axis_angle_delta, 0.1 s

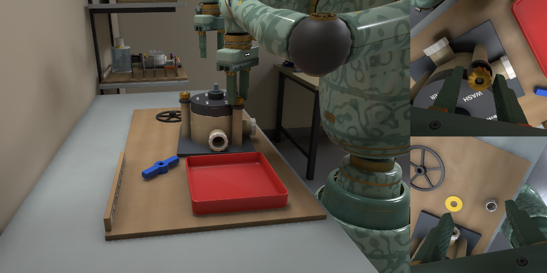R 462 -262 219, 0 0 -100, -82 -57 0, 65. L 446 74 155, -1 -1 -100, 73 68 -2, 38. Base. Camera 621 858 372, -11 -92 -37, -99 12 -2

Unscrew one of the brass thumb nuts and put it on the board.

right position: 0.0 0.0 0.0; rotation: 0.13 -0.70 -0.70 0.1
left position: 0.0 0.0 0.0; rotation: 0.00 -0.02 -1.00 27.0
